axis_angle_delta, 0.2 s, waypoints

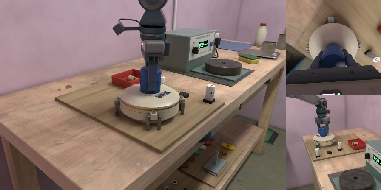R 632 142 109, 0 0 -100, 50 -86 0, 57. Camera 393 718 334, 38 -84 -39, -91 -42 2

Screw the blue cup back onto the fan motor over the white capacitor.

position: 0.0 0.0 0.0; rotation: 0.18 0.18 -0.97 2.4; gripper: 8.0
